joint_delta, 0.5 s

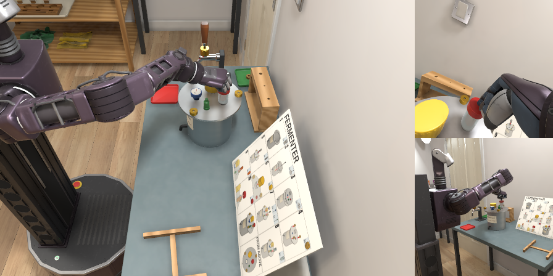R joints 114 13 -117 90 -130 51 -69, 624 67 1002, 33 28 -90, 95 -9 31, 0, tips 18 37 67, 15 40 104, 5 36 63, -8 34 56, -19 33 50. Torso joints 584. Base. Camera 557 -760 1722, 1 65 -76, 100 -1 1

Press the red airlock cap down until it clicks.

R487498496498487499509500t500501500i499503501m500500500r500500500l500499500 B500500500
